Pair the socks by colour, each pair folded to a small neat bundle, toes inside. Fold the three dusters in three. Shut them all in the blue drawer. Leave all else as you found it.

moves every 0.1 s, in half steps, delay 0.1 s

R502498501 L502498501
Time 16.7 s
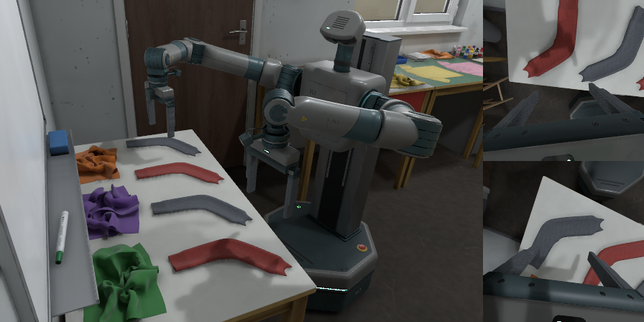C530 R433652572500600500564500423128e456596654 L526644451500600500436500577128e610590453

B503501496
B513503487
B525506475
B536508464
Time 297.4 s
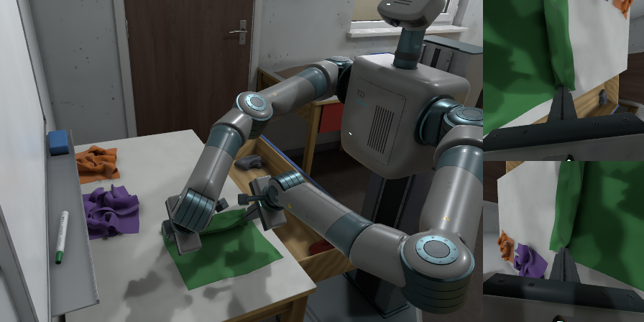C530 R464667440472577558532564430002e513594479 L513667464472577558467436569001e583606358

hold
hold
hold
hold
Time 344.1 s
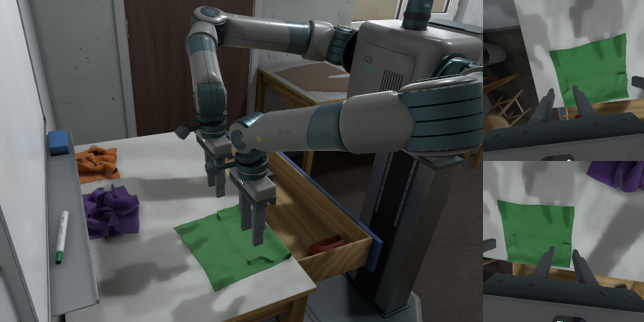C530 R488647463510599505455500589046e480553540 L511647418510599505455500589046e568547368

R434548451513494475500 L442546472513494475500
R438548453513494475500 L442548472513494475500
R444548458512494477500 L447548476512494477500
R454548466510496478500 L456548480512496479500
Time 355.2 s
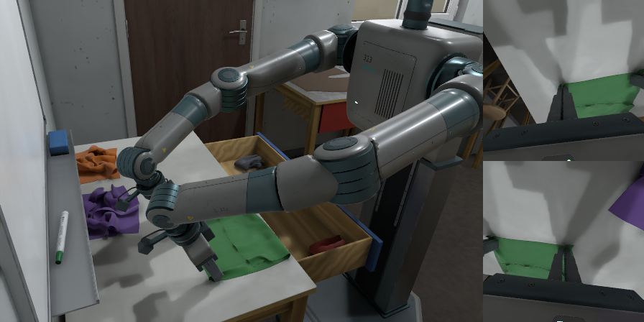C530 R471670450537591520450501587006e497584500 L495670411536591522451499587002e551582388

Le510554507
Le511556509
Le508552512
Le506550516
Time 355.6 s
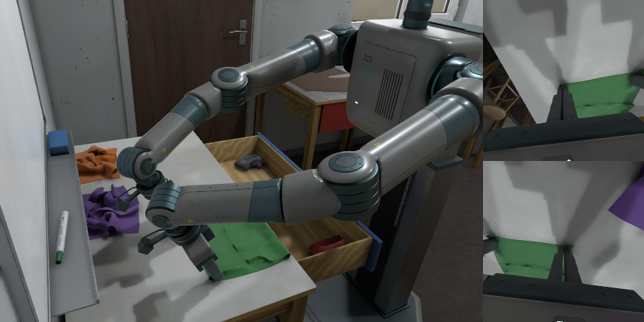C530 R471670450537591520450501587006e497584500 L495670411536591522451499587002e553590388

Le505548518
Le504550521
R502500505501500503500 L505500498497500501500e506546516
R506488507497500507500 L506488501493500506500e517532497
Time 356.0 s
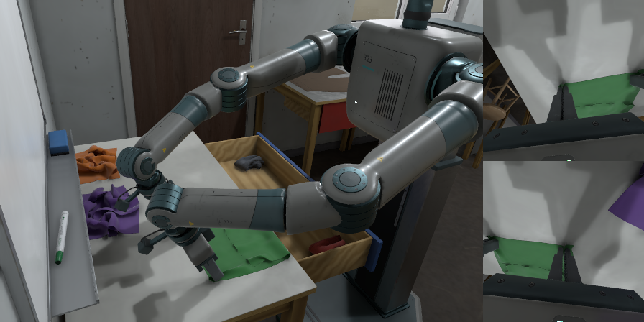C530 R471670450537591520450501587006e497584500 L495670411536591522451499587002e555597390

R510474507493500515495 L509474504491500511500
R516458509489500519500 L514460508487500518500
R519448511487502525500 L517448512486500522500
R522448514486502527500 L519450511484500526500
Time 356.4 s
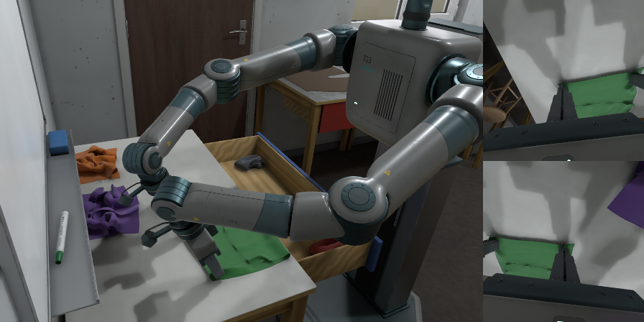C530 R473667450530594517450500587002e489575513 L496667412530594517451500587002e560599384

R524452515486502527500 L521454512486500527500
R524460515484502526500 L523460512486500527500
R526464516484502526500 L522464514486500527500
R527468518484502526500 L524468515486500527500
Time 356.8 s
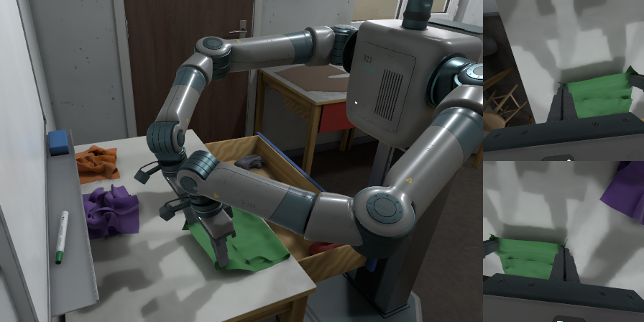C530 R476660451516598509451500587002e483565526 L498660414516598509451500587002e568599376

R529470519483502528500 L526472516483500528500
R530474522483504528500e490448548 L528476515483500528500
R530478522485504528500e494450539 L528480517483502528500
R531482523485504528500e495460535 L530482516485502528500
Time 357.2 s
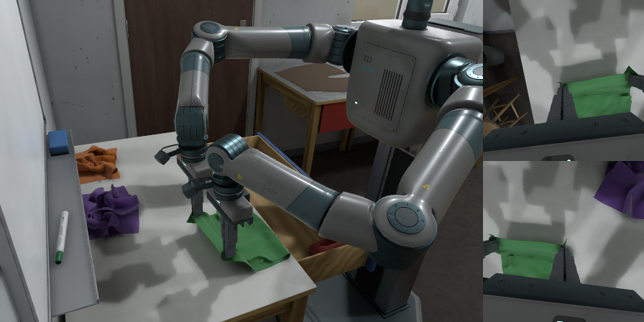C530 R480656454500600500452500588002e481556535 L502656417501600500451500587002e574599371

R532486521485504528500e497470527 L529486517485502528500
R534488522485504528500e498472523 L529488517485500528500
R533490524484504530500 L531490518483500529500
R535492524484504530500 L533492519483500529500
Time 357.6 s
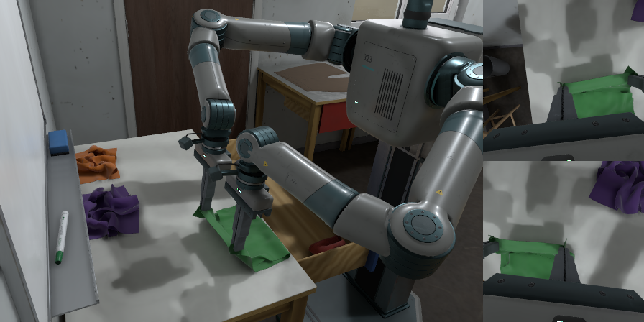C530 R485654457484598492454500589002e481551539 L506654419485598492452500588002e579600367

R535492524484506530500 L533492519483502529500
R535494524486506531500 L533494519483502529500e518512493
R535496524486506531500 L533496519483500529500
R534498522486506531500 L531498518484500530500
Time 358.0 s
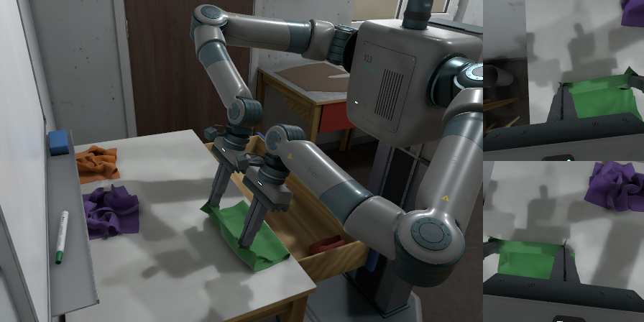C530 R490653461468593484456500590002e481551540 L511653422468593483453500588002e582603366

R534502522486506531500 L531502518484500530500
R532506521486508531500e502536466 L531506518485500528500
R532510521488508532500 L531510518483500528500
R530514522488508532500 L529512517483500528500
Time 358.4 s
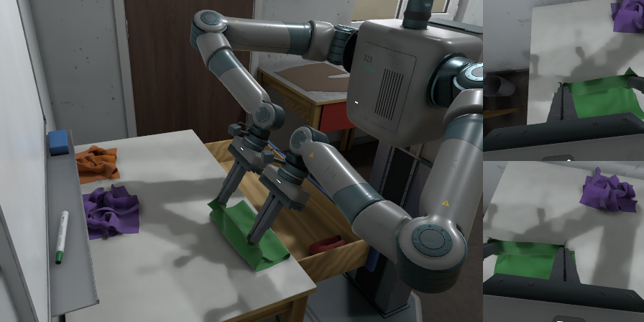C530 R495653464453585478459501591002e481556536 L516653425454585476453499588002e585607367

R530516520488508532500 L529516517483500529500
R530518522488508532500 L529518517484500530500
R532520521488508532500 L529520517484500530500
R533524524487508534500e526586433 L531526518482500531500e523564523
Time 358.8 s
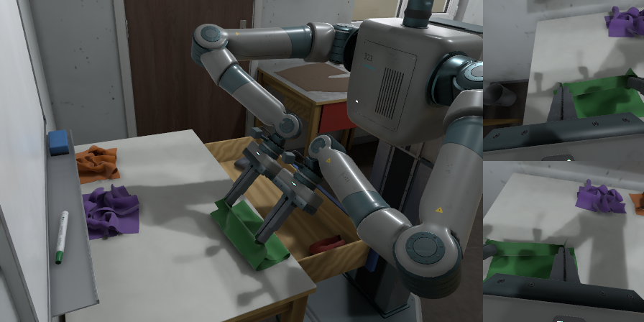C530 R500656467438575475462500593002e483567527 L520656428441575469453500588002e588614370

R533530524486510536500e534596428 L533530519482500531500e527568527
R535536524488510536500e545602419 L533536519481500533500e529568528
R536538523488510536500e559580393 L533536519481500533500
R532536521490510533500e576534359 L529536517484500530500e533556528
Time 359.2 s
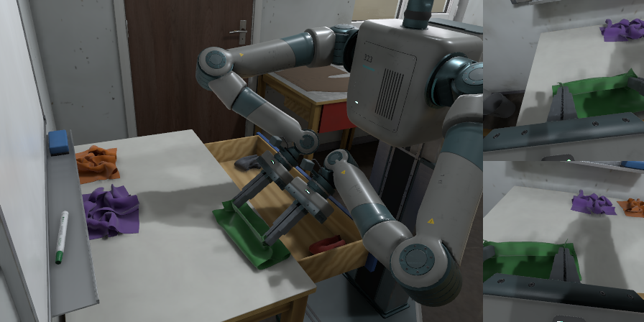C530 R505661470425560473466501594002e489581515 L525661431429560463454500589002e592625375

R526528516492508527500e581498352 L527530514487500525500e535550524
Re562484390 L518520508490500517500e528536515
R506506507499506508500
hold
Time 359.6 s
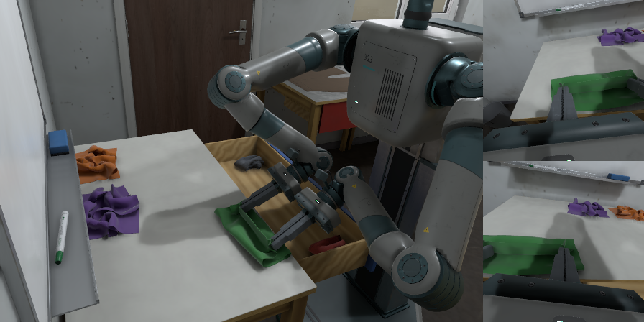C530 R509666472416547472469500595002e500581496 L529665433422548460454499589002e596631378

hold
hold
R501498503
R501498503500500500510 L503500499498500499510
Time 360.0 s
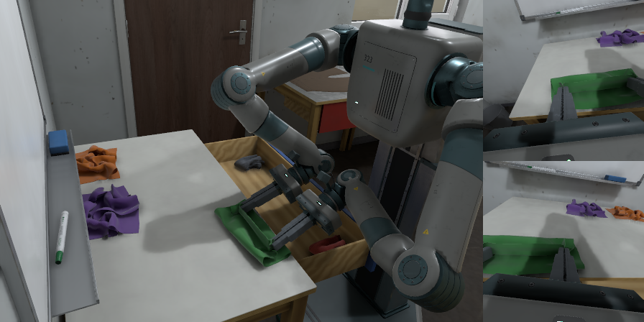C530 R509666472416547473470501595002e500581495 L529666434421547460454500589002e596632378

R502498505501500498506 L503498499498500499506e509504500
R503496508502500496512 L504496500498500499512e518508499
R505494509 L506496501e524512500
R506494511502500495513 L510494498500500500525e527514499
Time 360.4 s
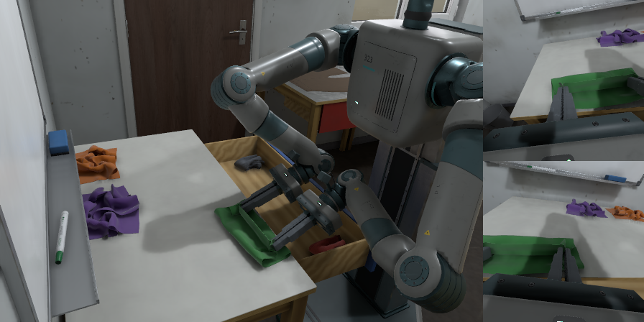C530 R509666473416548473470500595014e500581496 L529665433421547460454500589002e598633378

R505494513502500495500 L511494496e530512496
R502494516503500493513 L514494493500500500520e533512495
R501494518 L512494492e533510495
R499496517501500494500 L512496492e531510494
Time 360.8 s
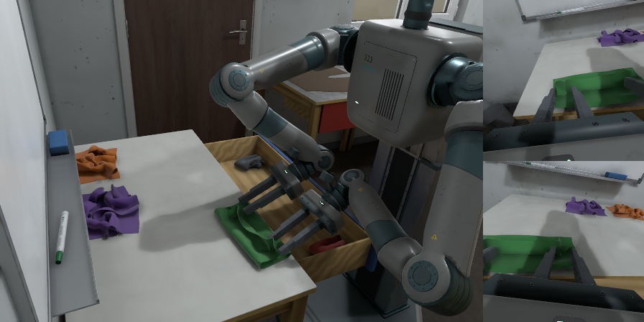C530 R510665475418551474470500595040e498579497 L531665432422547460454500589040e603635378

Le521508496
R501498507
hold
hold
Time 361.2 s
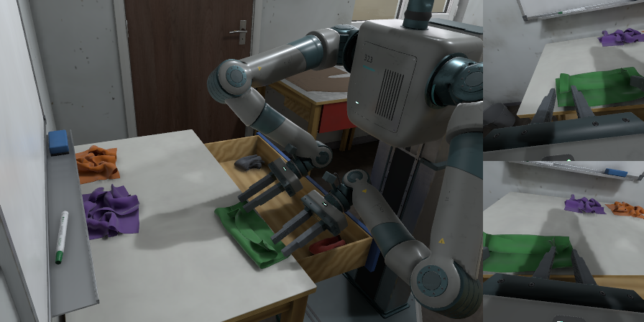C530 R509665476419553474470500595040e497578499 L532665431421547460454500589040e606636377

hold
hold
B492500499
B478500498
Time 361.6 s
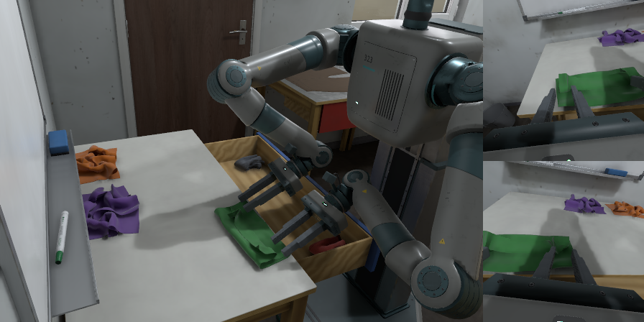C530 R510665476419553474470500595040e498578499 L532665431421547460454500589040e607636378

B466500498
L510492507 B466500498
B476500498
hold
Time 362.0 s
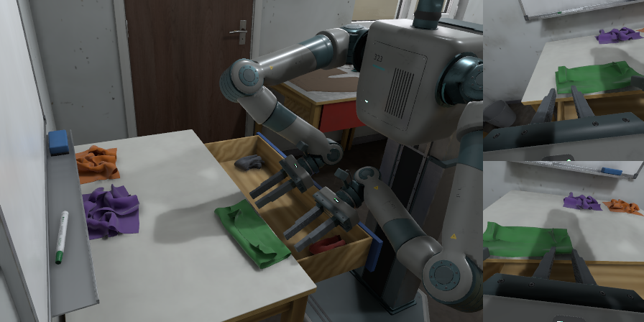C530 R522664483419552474470501596040e510578505 L545664438421546460455500589040e618636383

hold
hold
hold
hold
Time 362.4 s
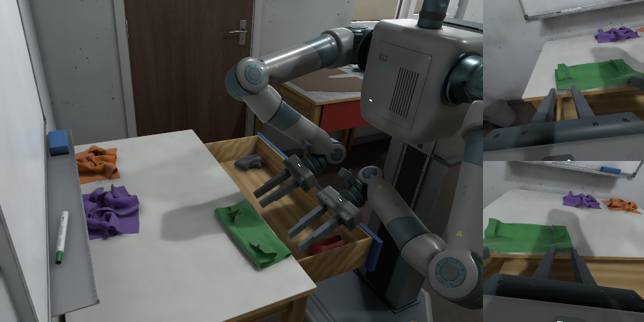C530 R521665483419553475471500596040e509578505 L543665437421547460455500589040e617636383

hold
hold
hold
hold
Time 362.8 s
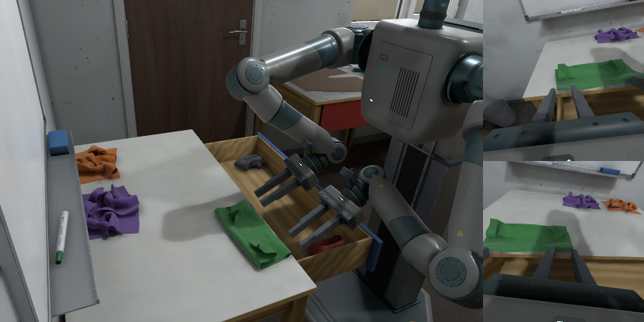C530 R522665483419553475471501596040e510578505 L544665438421547460455500589040e618636383

hold
hold
R494488498502496496500 L494488499502500494500
R486478492504494491504e471456536 L485478495505502489497
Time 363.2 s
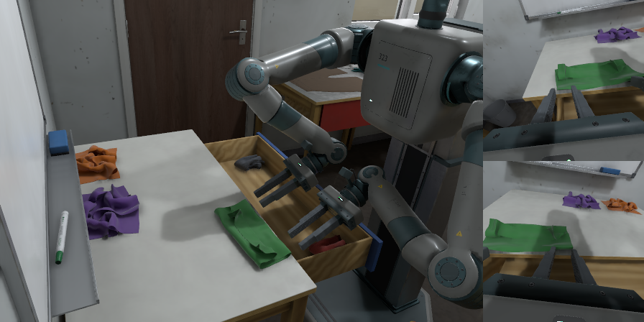C530 R522665483419553475471500596040e509577506 L544665438421547460455500589040e617636383

R475464487505488485500e454430565 L471462492510502482500
R470456483507486479500e445420592 L464454488512502477500
R463450480509484475500e438416617 L457450488515502471500
R462448477509482474500e442422634 L455450487514502467500e461460483
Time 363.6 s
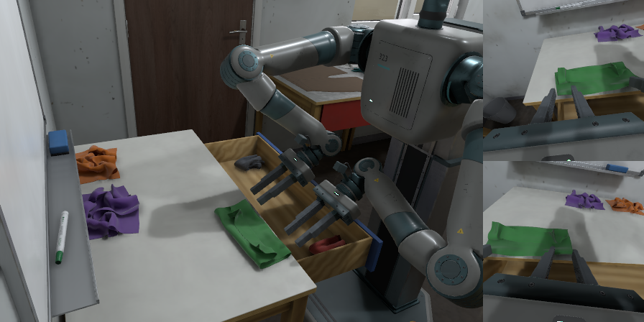C530 R518660481425560472465500594044e502566517 L539659436426556464456500590040e612630380

R460454476509484474500e450434635 L456456485514502467500e449440478
R461464474509488474500e461448625 L456464485516502468497
R463476475512492472500e473468608 L458476486515502470500
R463486475512496472500e481466583 L460488487516500468496
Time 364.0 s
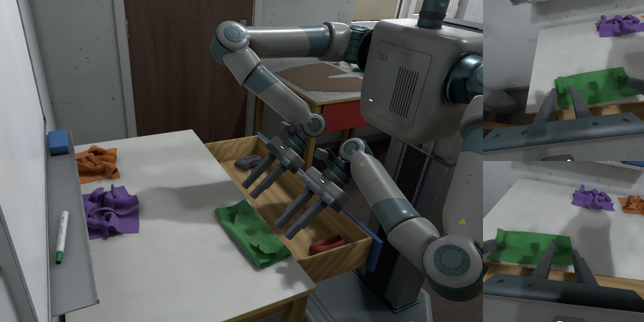C530 R512653477437572472458499591044e495557537 L532653434437571470457500590034e604621377

R466494479513498471500 L463494486515500470500
R466496479511498470500 L460494487515500470500
R464496478511500470500 L463496486515500470500
R466496479514500469500 L461496485514500469496
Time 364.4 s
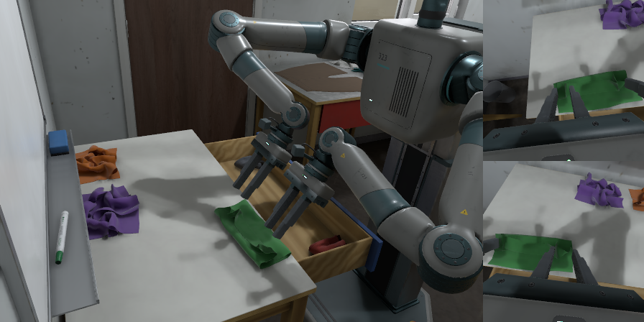C530 R506653473449583477457499590044e493551545 L525652431450583476457500590030e599615376

R466496479514500469500e503460512 L463498486514500469500
R468496479514500467500 L464496487515500470496
R469496480512500468500 L468498488515500470500
R471496481512500468500 L470496489515500471500
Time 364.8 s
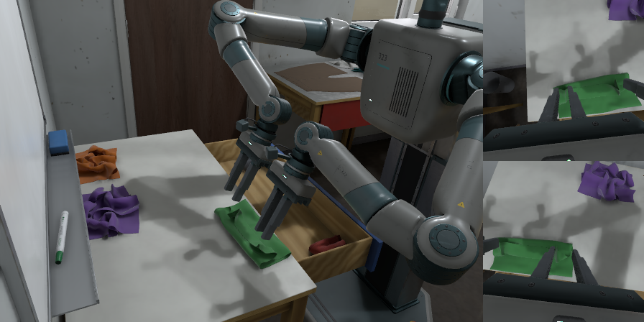C530 R500652470465592484457499590044e494545547 L519652429466592483457500590022e594610377

R475496483514500469500 L473496492515500471500e462464507
R479496484514500469500 L475496493515500471500e460452502
R481498488514500469500 L479498493515500470500e458452506
R485504489514500469500 L482504492515500470497
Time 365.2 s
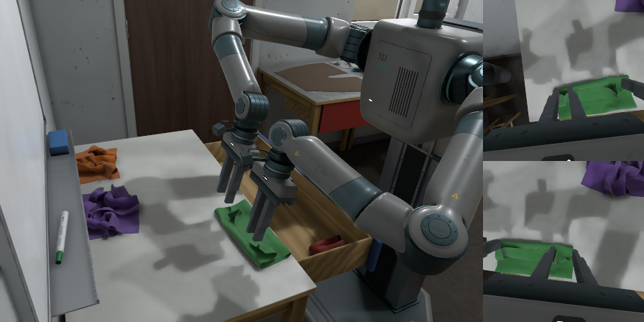C530 R495652467481598492457499590044e494545546 L515652427481598491457500590022e588604378

R487510490514500469500 L485508494515500470500
R488516493514500469500 L486516496515500470500e462478523
R490522493514500469500 L488522497514500469500e460472522
R492526494514500469500 L489526495513500471500e461476524
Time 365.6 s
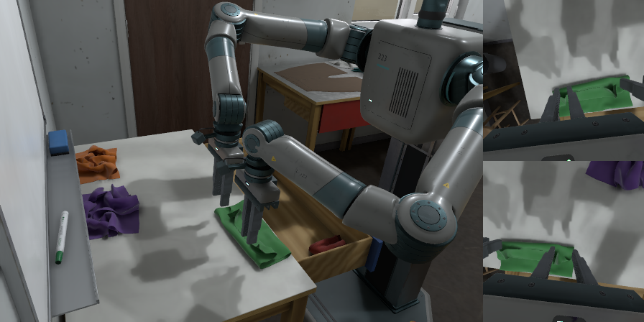C530 R493654465498600500457500590044e494551542 L512654426499600500457500590019e582600380

R495532496512498472500 L493530497512500472500
R499534497510500476500 L496532498511500479500
R506542502508500482500 L505540504510500482500
R513544506506500485500 L513544506506500487500
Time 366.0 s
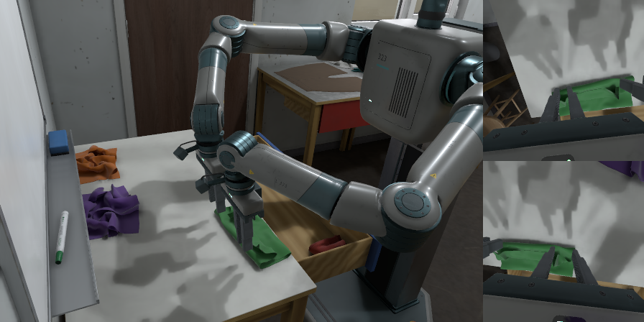C530 R492659465514599507457500590044e495559537 L510659425514599507457500590019e578599384

R515534506 L515534506504500491500
hold
R506506502
hold
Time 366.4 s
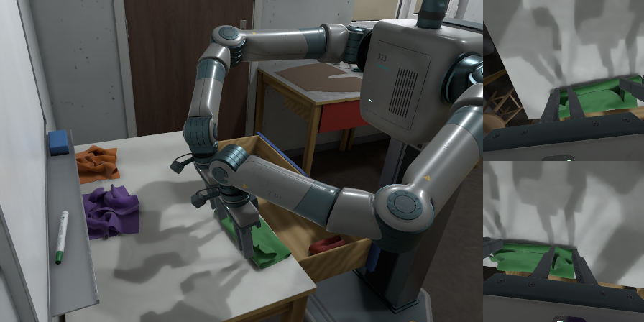C530 R493665465519598509457500590044e495563536 L512665426519598509457500590019e577602386

L502500501
hold
hold
hold
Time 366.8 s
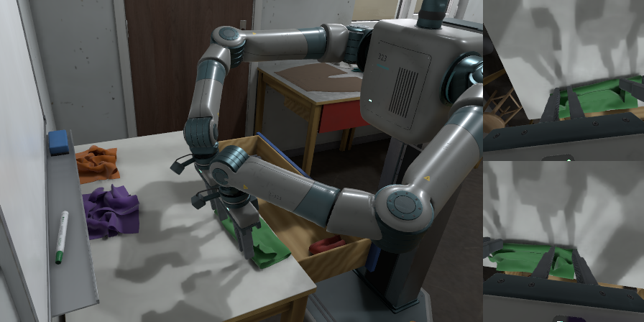C530 R493665465519598509457500590044e495563536 L512665426519598509457500590019e577602386

R513498506 L511498505
R521498511 L521498511
R532498516 L532498516
R536498518 L538496519
R536496518 L536496518
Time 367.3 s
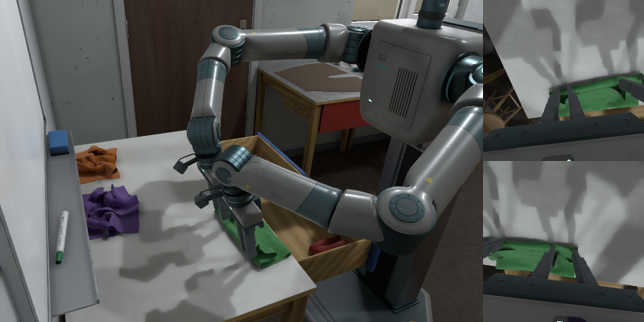C530 R497665467519598509457500590044e494562538 L515665428518598509457500590019e580603384

R532494516e499488508 L533494514499500502500e506506496
R530492515499500502500 L529492513e511494485
R529490515498500504500 L529490513498500504500e510486482
R527490514 L528488512498500504500e508482482
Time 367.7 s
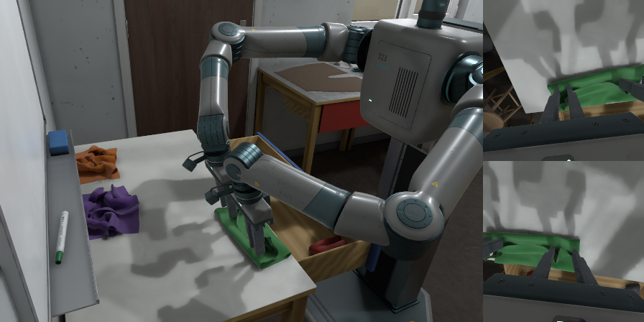C530 R501664469518598508457500590044e494560540 L520664430518598508457500590019e582603382

R528490512498500506500 L528490512498500506500e510484482
R529494515498500506500 L529494515498500506500e511490485
R530496515497500507500 L532498516498500506500
R530500515497500507500 L532500516497500507500
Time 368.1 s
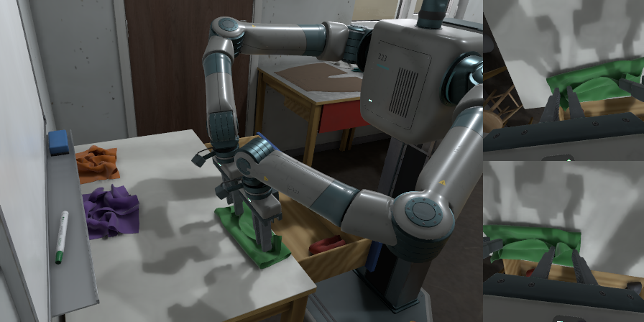C530 R506663471515599507457500590044e494557542 L524663432515599507457500590019e584601379

R530502515496500509500 L532502516497500507500
R529502513497500507500 L529502515497500507500
R526500511496500505500 L524502510498500506500
L517500507
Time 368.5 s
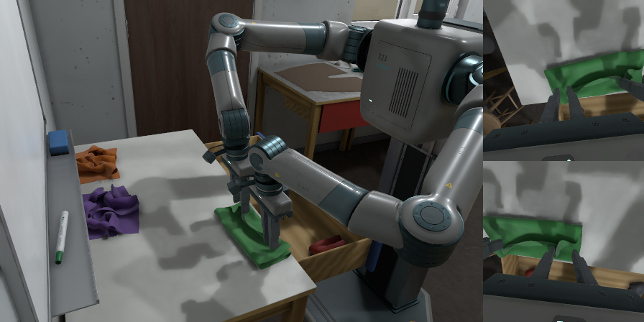C530 R510664473511599505457500590044e493555544 L529664434511599505457500590019e587602377

R508500506 L509500504499500502500
R506500502499500502500
hold
R502498501
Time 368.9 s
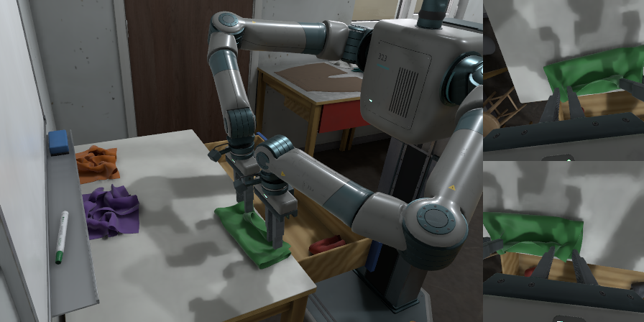C530 R512664474510599504457500590044e493555544 L530664435509599504457500590019e588603376

hold
hold
hold
hold
R504500506498500506480 L509500500497500507493
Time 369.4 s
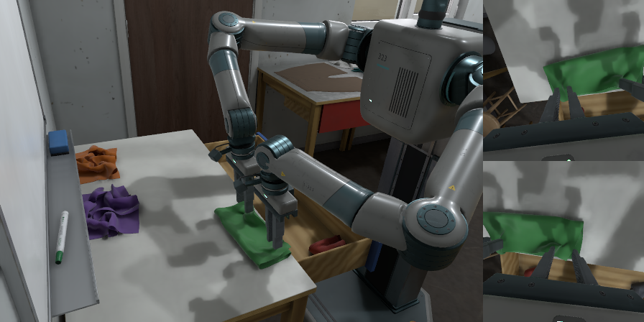C530 R511664474509599504457500590044e493554544 L530664435510599505457500590019e588603376

R509502510495500511463 L515502500494500513488
R511504514494500515500 L522504499493500517500
R513506515493500517489 L524506500494500515481
R510512511 L520510498495500511500
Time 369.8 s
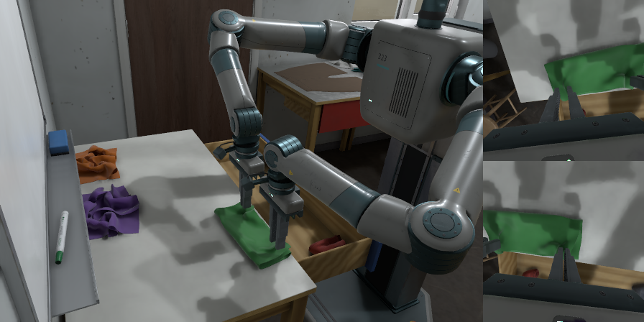C530 R513665475503600501457500590000e493553545 L533665434502600501457500590007e592603374

R509518508 L513516499
R507522505 L509522500
R505526504 L506526501
R505524504e500516496 L504524500
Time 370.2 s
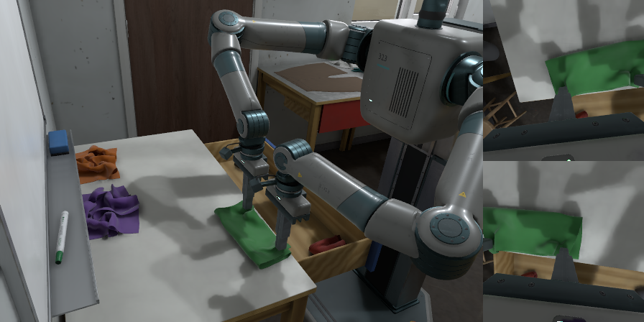C530 R514668476500600500457500590000e493555545 L534668434500600500457500590000e594605374

R503520503e500512496 L504520502
L504512502
R501506503
L502502501
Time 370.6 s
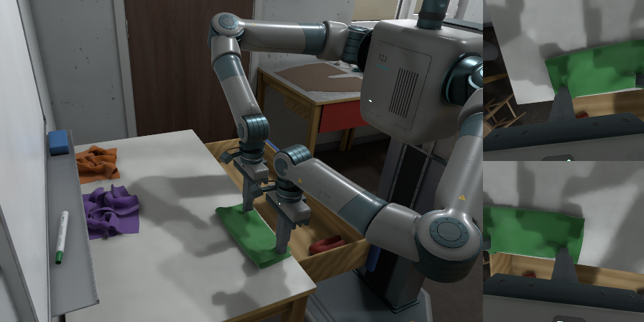C530 R514670476500600500457500590000e493556544 L535671434500600500457500590000e595607374

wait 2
R500500504 L503500499
R499500508 L503500497
R496500514 L505498493
R495498517 L507498490
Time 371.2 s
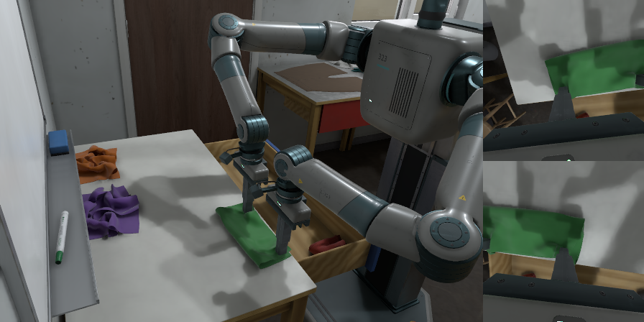C530 R513671477500600500457500590000e493556545 L535671434500600500457500590000e595607373

R494498519 L507498488
R494498519 L506500487
R492498518 L505500489
R492498518 L505500489
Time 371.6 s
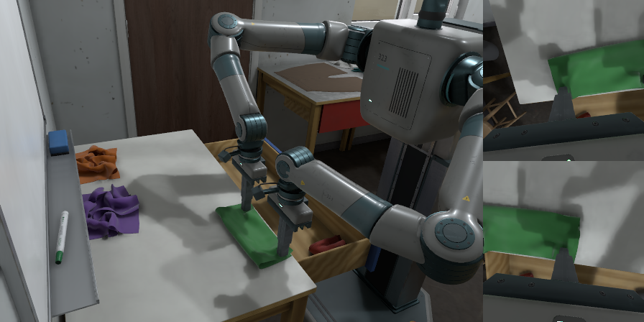C530 R512671480500600500457500590000e493556548 L536671432500600500457500590000e597607372

R494500515 L506500492
R495498511500500500510 L505496493498500499510
R497484507 L502484494
R498470506500500500511 L501470494500500500511
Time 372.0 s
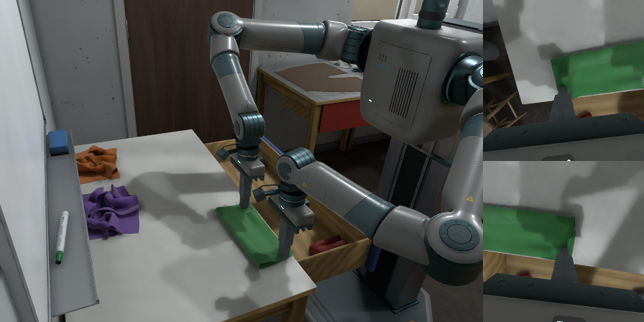C530 R511671482500600500457500590010e492555550 L536671430500600500457500590010e597606372

R496456505 L500456496
R496452505e502466512 L500452496
R498462504 L501462498
hold
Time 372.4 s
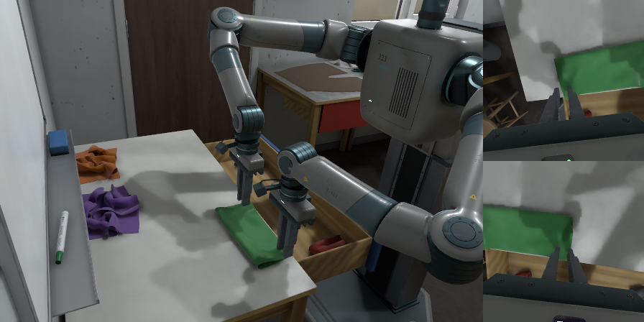C530 R510664482500600500457500590020e493550552 L536665429500600500457500590020e597603370

hold
hold
hold
R493498491500500500515 L489498504500500500515
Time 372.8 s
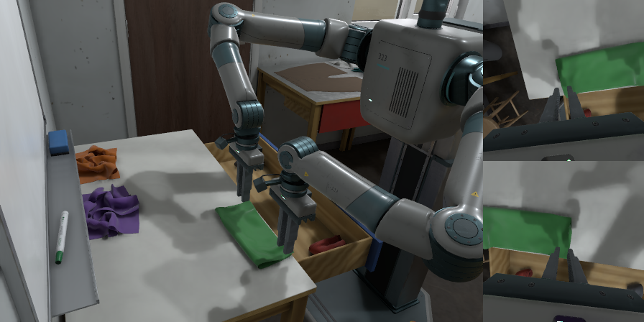C530 R510663483500600500457500590020e493550552 L536663429500600500457500590020e597602370

R485500480500500500530 L475500507500500500530
R478502471 L463502510
R477506468 L460506511
R480518472 L467518512
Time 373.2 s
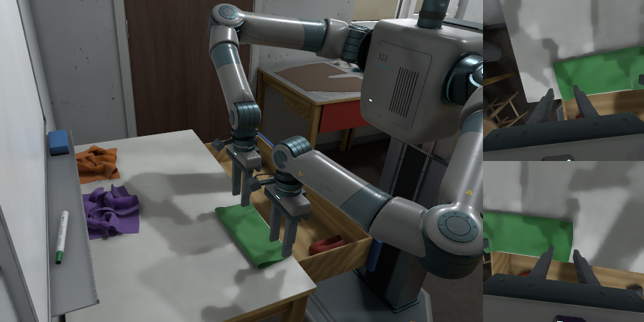C530 R507663479500600500457500590050e493551549 L531663430500600500457500590050e593602373

R488530477 L475530513
R495536487 L485536509
R499534493 L493534506e493512510
R501528498 L497526501
